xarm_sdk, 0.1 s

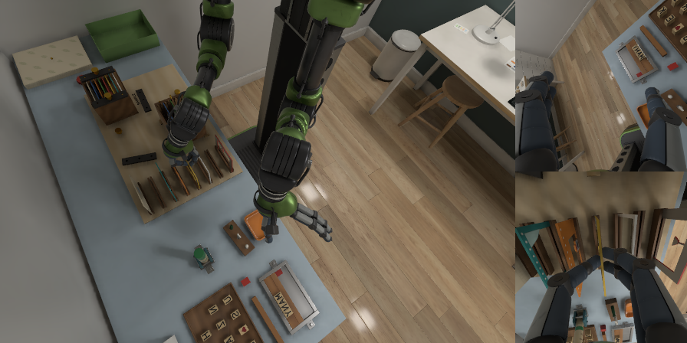R 444 126 115, -8 0 -100, -100 2 8, 0, tips 0 -7 145, 12 8 147, -12 8 147. L 336 536 319, -18 68 -71, 67 -45 -59, 126, tips 0 75 145, 12 -74 147, -12 -74 147. Base. Camera 521 545 917, -30 -30 -91, -83 55 9
right.set_servo_cartesian([443.6, 126.5, 115.3, 175.4, -0.2, -91.1])
right.set_gripper_position(0)
right.move_thumb(0.0, -7.3, 145.3)
right.move_index(11.5, 8.1, 146.6)
right.move_middle(-11.5, 8.0, 146.7)
left.set_servo_cartesian([336.0, 535.6, 318.7, -140.3, -21.9, 39.0])
left.set_gripper_position(850)
left.move_thumb(0.0, 75.2, 145.4)
left.move_index(11.5, -74.1, 146.5)
left.move_middle(-11.5, -74.1, 146.5)
base.move(0.0, 0.0, 0.0)

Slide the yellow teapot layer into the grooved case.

right.set_servo_cartesian([443.5, 125.6, 164.5, 175.5, -0.2, -91.1])
right.move_thumb(0.0, 3.4, 140.5)
right.move_index(11.5, -0.9, 142.6)
right.move_middle(-11.5, -2.0, 142.7)
left.set_servo_cartesian([335.7, 535.3, 319.1, -140.4, -21.9, 39.0])
base.move(0.0, -0.1, 0.0)
